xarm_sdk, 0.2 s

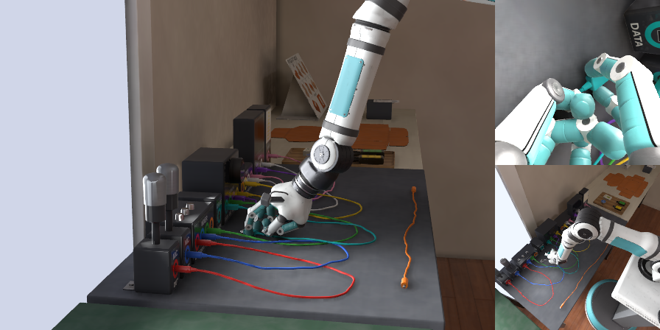R 684 116 1, 61 -17 -77, -2 -98 20, 24, tips 0 14 124, 26 -9 148, 15 22 148, 14 -13 100, 23 8 78. Base. Camera 407 1730 519, 18 -96 -21, -98 -19 0
arm.set_servo_cartesian([684.3, 116.0, 0.9, 165.8, -37.1, 7.5])
arm.set_gripper_position(131)
arm.move_thumb(0.0, 14.3, 124.1)
arm.move_index(25.8, -8.6, 148.1)
arm.move_middle(15.5, 22.2, 147.8)
arm.move_ring(14.1, -13.2, 100.2)
arm.move_little(22.7, 7.9, 77.8)
base.move(0.0, 0.0, 0.0)

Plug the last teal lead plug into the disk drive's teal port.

arm.set_servo_cartesian([683.4, 115.9, -0.8, 165.9, -36.9, 7.5])
arm.set_gripper_position(137)
arm.move_thumb(0.0, 28.2, 99.8)
arm.move_index(11.1, -3.6, 143.1)
arm.move_middle(6.9, 9.2, 143.4)
arm.move_ring(12.5, -17.2, 93.5)
arm.move_little(20.3, 6.7, 93.5)
base.move(0.1, 0.0, 0.0)
